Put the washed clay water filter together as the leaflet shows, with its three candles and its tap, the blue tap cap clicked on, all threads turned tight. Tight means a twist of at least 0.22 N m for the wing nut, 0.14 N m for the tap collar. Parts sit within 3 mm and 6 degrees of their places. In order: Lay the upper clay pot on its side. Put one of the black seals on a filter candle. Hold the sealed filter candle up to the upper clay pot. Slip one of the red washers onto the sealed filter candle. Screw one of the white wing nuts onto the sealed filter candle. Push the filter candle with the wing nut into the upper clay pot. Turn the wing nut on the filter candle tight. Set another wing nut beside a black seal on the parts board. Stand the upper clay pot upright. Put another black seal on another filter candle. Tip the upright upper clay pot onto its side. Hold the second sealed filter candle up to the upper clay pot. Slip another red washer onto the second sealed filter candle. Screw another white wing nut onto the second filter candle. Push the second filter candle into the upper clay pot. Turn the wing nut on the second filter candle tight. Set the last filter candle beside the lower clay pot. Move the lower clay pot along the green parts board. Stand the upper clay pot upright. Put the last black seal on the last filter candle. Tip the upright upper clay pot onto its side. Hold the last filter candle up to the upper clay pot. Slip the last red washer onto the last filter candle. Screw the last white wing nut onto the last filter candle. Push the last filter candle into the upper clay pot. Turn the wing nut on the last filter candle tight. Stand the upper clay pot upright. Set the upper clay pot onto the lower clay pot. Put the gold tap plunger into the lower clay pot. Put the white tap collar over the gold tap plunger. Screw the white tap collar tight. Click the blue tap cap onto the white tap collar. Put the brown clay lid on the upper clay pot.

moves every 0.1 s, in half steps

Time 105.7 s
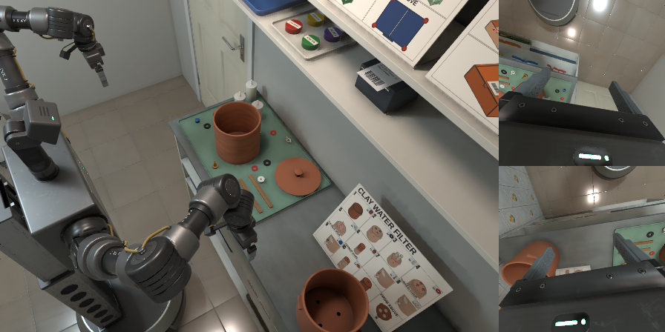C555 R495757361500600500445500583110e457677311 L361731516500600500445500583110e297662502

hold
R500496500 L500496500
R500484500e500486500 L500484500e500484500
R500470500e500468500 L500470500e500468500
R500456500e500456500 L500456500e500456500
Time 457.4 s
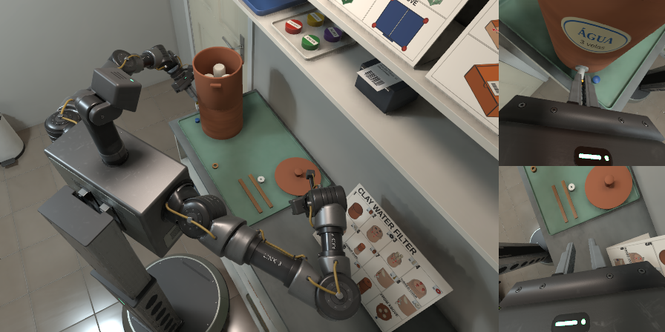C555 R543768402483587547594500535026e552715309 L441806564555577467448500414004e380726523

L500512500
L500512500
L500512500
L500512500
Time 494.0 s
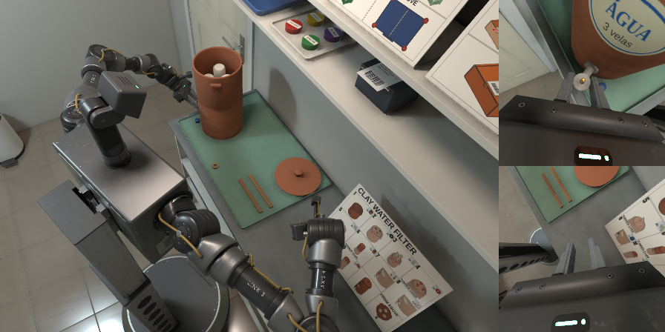C555 R545768380490587549598500519026e538715287 L441814564564577491486500401029e358725531

hold
hold
hold
L488488501
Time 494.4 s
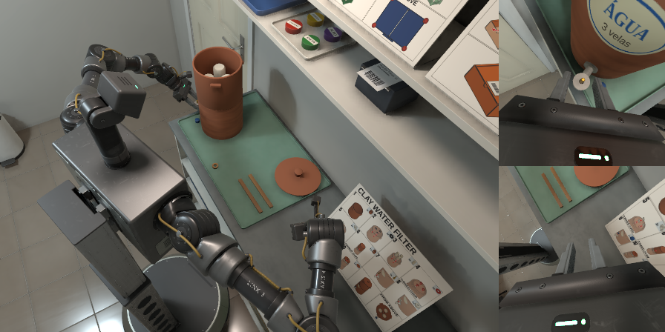C555 R545768380490587549598500519026e538715287 L441813564563577491485500401042e359725531

L471466505
L452456494501494502500
L442466467501484504500
L441490437500476503500
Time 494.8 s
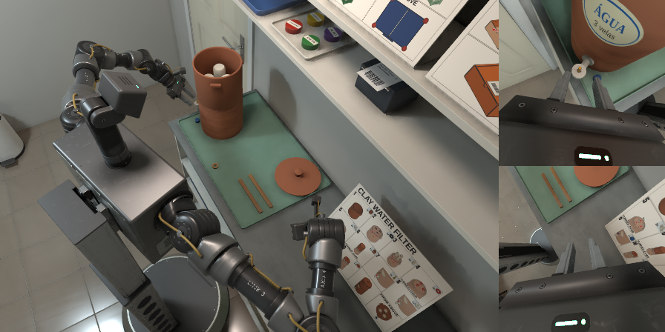C555 R545768380490587549598500519026e538715287 L433807562563578494490500401042e348720529

L451512419500472497500
L471528429499476496500
L499532463
L518530491
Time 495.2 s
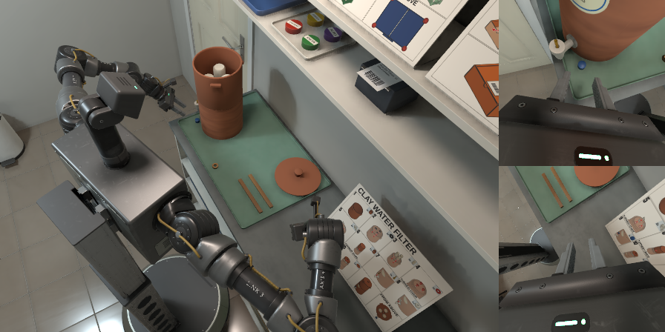C555 R544768379491587549598500519026e538715287 L427811549564577504505501400042e335722525

L521522501
L513514500
hold
L499500498
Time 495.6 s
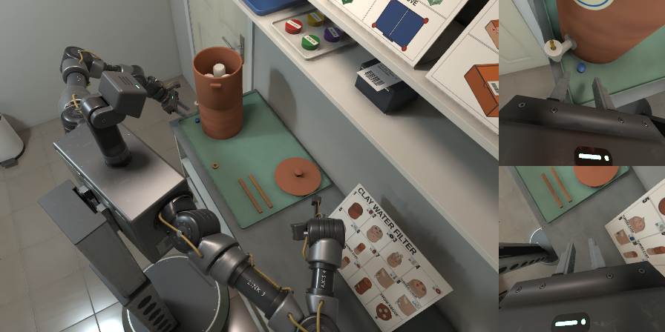C555 R545768380490587549598500519026e538715287 L430814549564577503505500400042e338724526

hold
hold
hold
L518522501500500500489
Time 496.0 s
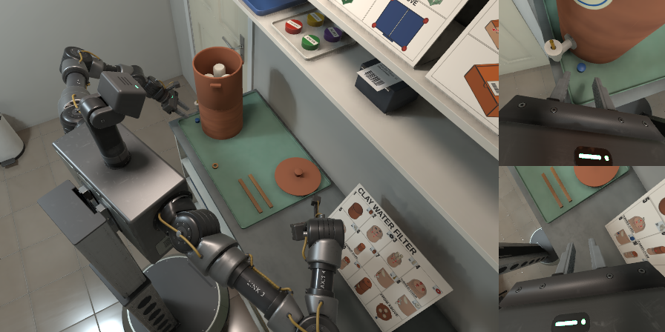C555 R545768380490587549598500519026e538715287 L430814549564577503505500400042e338724526

L534542502
L544552501e558528513
L540546502500498500500
L531536501
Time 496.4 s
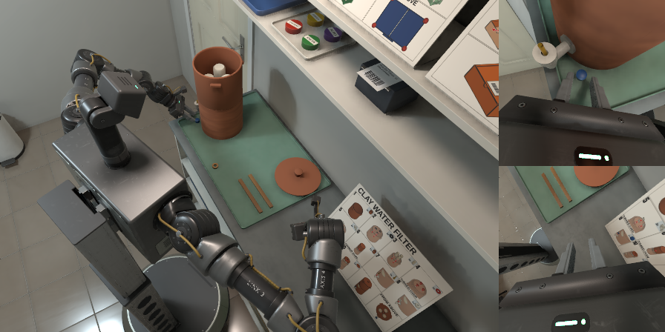C555 R545768380491587549598500519026e538715287 L437823550564577503505500400031e348729528

L521526501
L510512500
L504504499
hold
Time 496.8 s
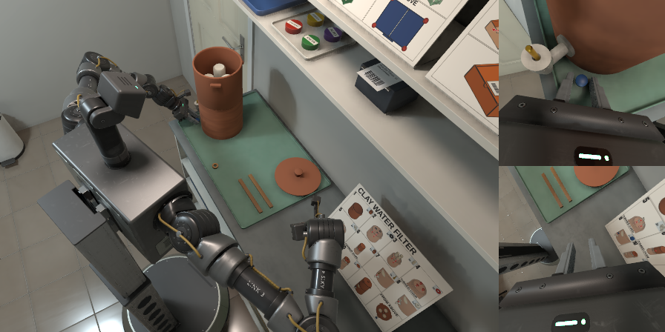C555 R545768380491587549598500519026e538715287 L440826550564577504506500400031e352732528

hold
hold
L500500500500500500469
hold
hold
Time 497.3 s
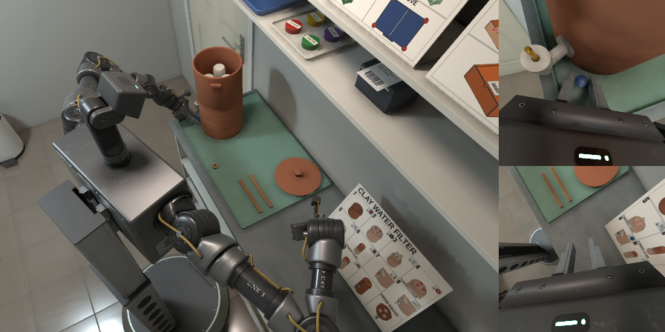C555 R545768380490587549598500519026e538715287 L440826550564577504506500400021e352732528

hold
hold
hold
L498484501
L498456501500502500500
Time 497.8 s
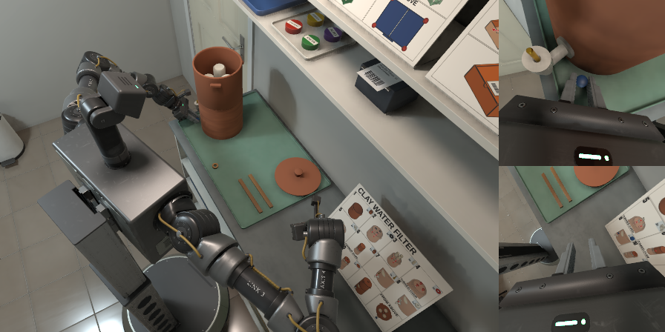C555 R545768380490587549598500519026e538715287 L440825550564577504506500400021e351731528

L489432511498510507500
L470426526492524519500
L454434538487536525500
L449444545484540525500
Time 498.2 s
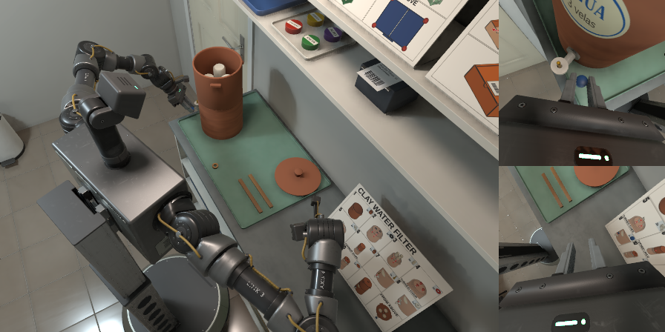C555 R545768380491587549598500519026e538715287 L434811555554583489488494401021e351721530

L453452551488542517500
L461454555494544502500
L475452560502544486500
L492452565506544472500
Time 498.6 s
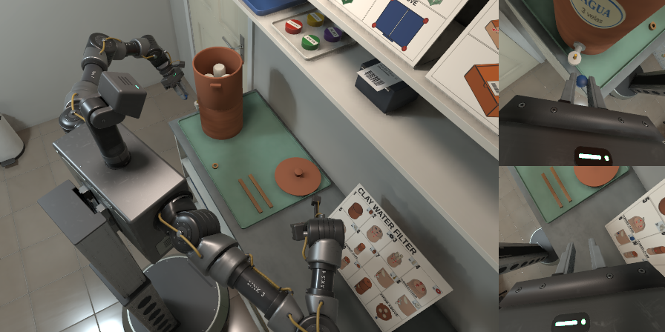C555 R545768380490587549598500519026e538715287 L427801566550582471460493409021e362714532

L511466550508536471500
L525494519504520482500
L528514494
L521514489500502497500
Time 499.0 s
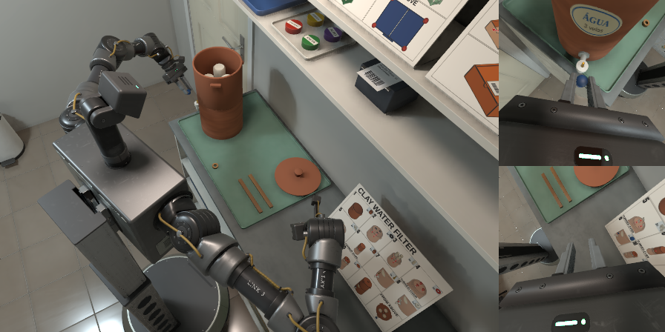C555 R545768380490587549598500519026e538715287 L431800570554577466448500415021e371717532

L511508491
hold
hold
L500500500
hold
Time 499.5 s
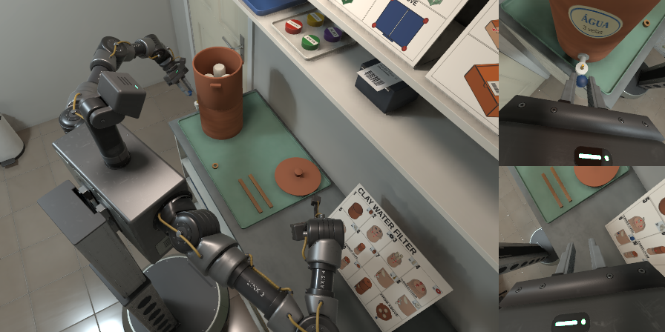C555 R545768380490587549598500519026e538715287 L432801569555577467447501415021e371718532

hold
L527498482
L551500468
L548512471
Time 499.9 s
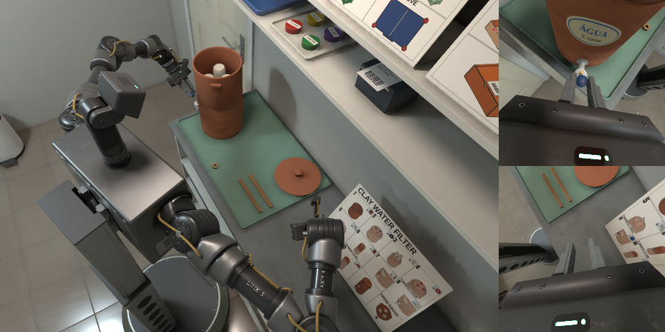C555 R545768380491587549598500519026e538715287 L437801566555577466447500415021e372717532

L528522484
L510520493
hold
hold
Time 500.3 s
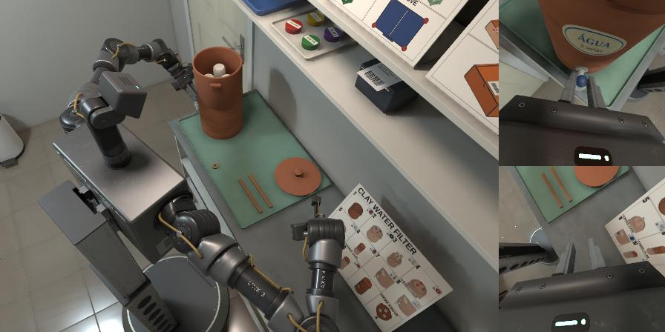C555 R545768380490587549598500519026e538715287 L441804564555577467447500415021e373719532

hold
hold
hold
hold
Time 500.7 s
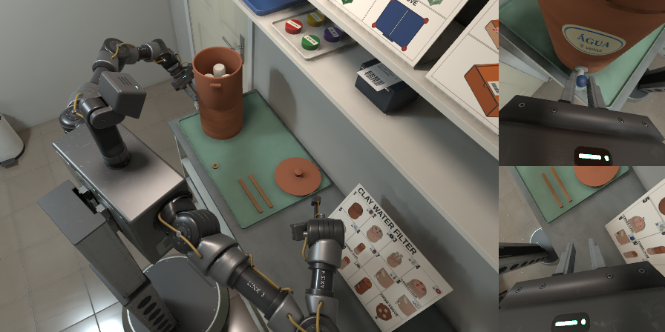C555 R545768380490587549598500519026e538715287 L441804564555577467447501415021e373719532

L498502501
L498506501
L500506500
L502506499
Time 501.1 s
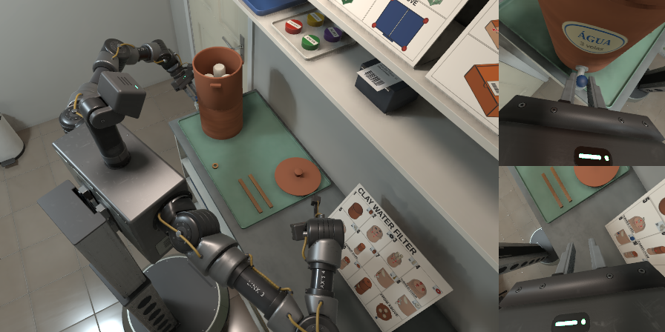C555 R545768380491587549598500519026e538715287 L440805564555577466447501415021e374720532

hold
L500504500
L498506501
L497510500
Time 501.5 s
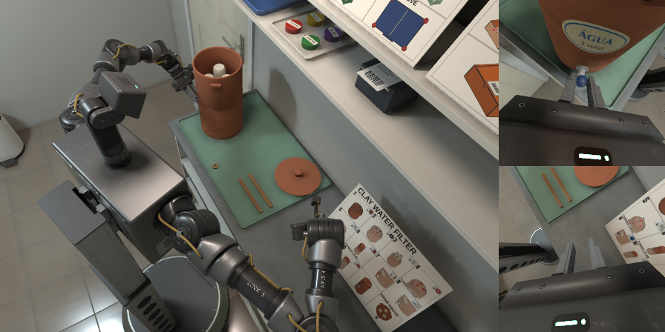C555 R545768380490587549598500519026e538715287 L441806564555577467447501415021e374721532

L500510500
L500508500
L500506500
hold
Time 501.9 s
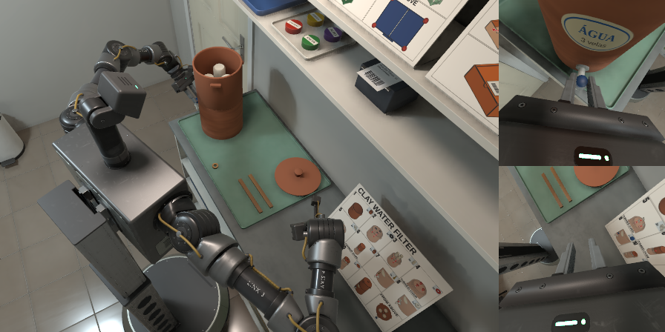C555 R545768380490587549598500519026e538715287 L441807564555576466447501415021e375722532

L500500500
hold
hold
hold
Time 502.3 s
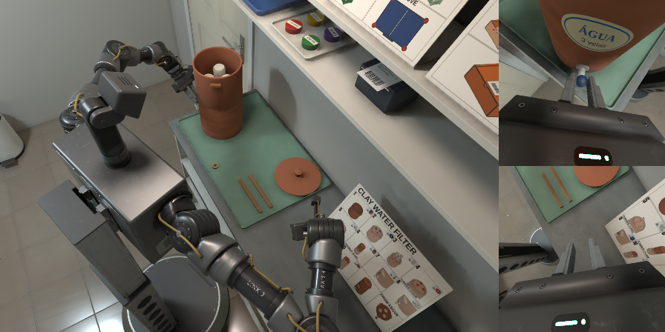C555 R545768380490587549598500519026e538715287 L441807564555577466447500415021e374722532

hold
hold
L500502500
L500504500
L500508500
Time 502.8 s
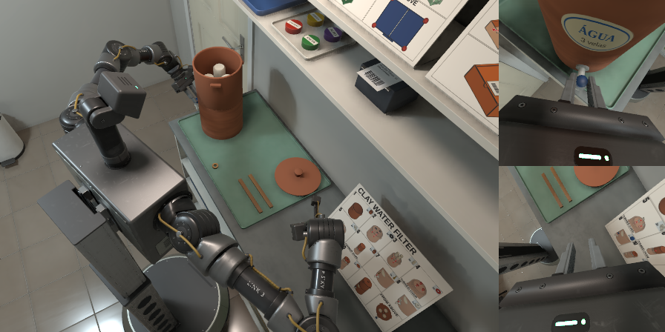C555 R545768380491587549598500519026e538715287 L441807564555577466447501415021e374722532

L500510500
L498512501
L498514501
hold
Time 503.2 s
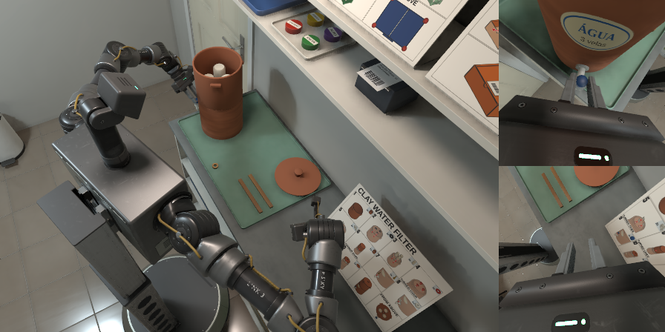C555 R545768379491587549598500519026e538715287 L441807564555576466447501415021e375722532

hold
L500502503500500500500
hold
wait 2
L500500500500500500500
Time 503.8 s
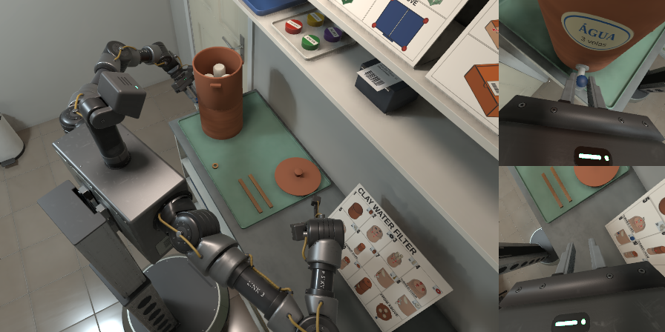C555 R545768380490587549598500519026e538715287 L441807564555576466447500415021e375722532

hold
hold
hold
hold
L500500500500500500515
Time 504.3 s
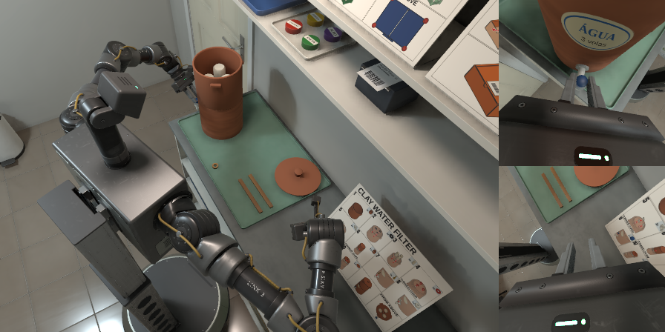C555 R545768380490587549598500519026e538715287 L441807564555576466447500415021e375722532

hold
hold
hold
L489490506501498502500
L475472517
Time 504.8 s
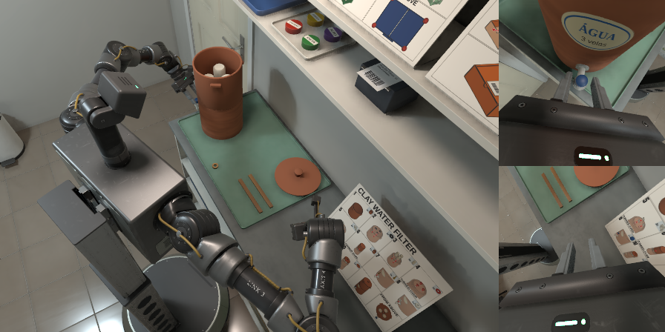C555 R545768380490587549598500519026e538715287 L440807564555576466447500415036e374722532

L459442522501498502500
L451410515501494502500
L453386501504490502500
L464376482505488504500
